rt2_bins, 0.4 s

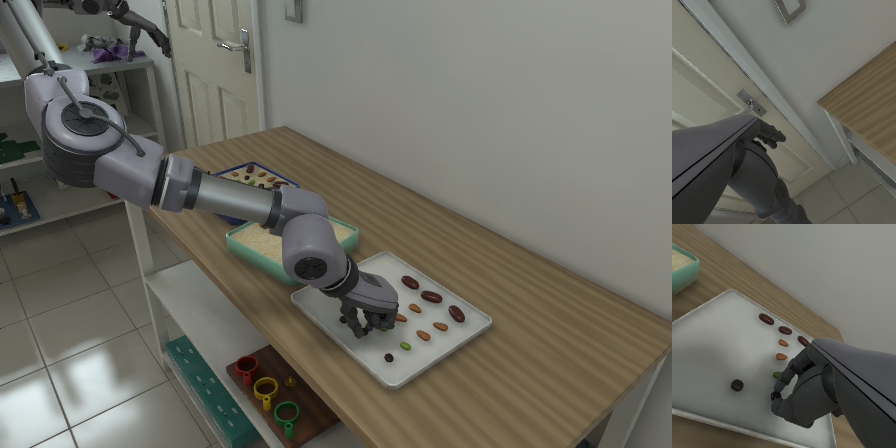R 365 -714 30, 0 0 -100, 98 -20 0, 1, tips 15 35 124, 21 58 126, 5 43 71, -11 40 63, -27 38 57. L 454 443 251, 0 0 -100, -100 0 0, 96, tips 15 12 123, 26 -105 124, 5 -106 125, -16 -106 122, -40 -102 103. Base. Camera -67 -1195 613, 52 68 -51, 80 -60 1

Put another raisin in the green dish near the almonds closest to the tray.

0 132 170 163 128 128 94 255 128 128 128 128 128 128 128 128 128 128 128 128 128 128 128 128 128 128 128 128 128 0 128 128 128 128 128 128 128 128 128 128 128 128 128 128 128 128 128 128
